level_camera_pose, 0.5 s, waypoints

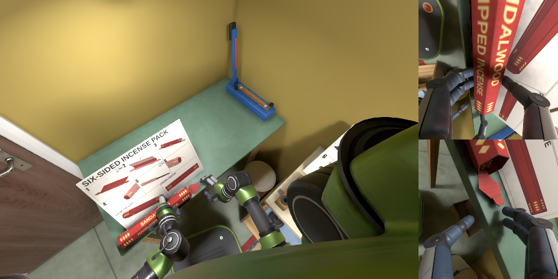R -14 842 252, -66 64 39, -22 -66 72, 49, tips 0 -34 145, 12 32 146, -12 33 147. L -163 805 159, -10 88 46, -57 -43 70, 43, tips 0 30 145, 12 -30 147, -12 -31 147. Base. Head -20 57. Camera 1661, 1 85 53, 100 -1 0
R497711313434564539478434572049t500500500i500500500m500500500 L459701290490588546443457570043t500500500i500500500m500500500 B500500500 E500500

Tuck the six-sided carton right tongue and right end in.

R496711313434564539478434572049 L459701290490588546443457570028t500491498i500508498m500508498 E499500
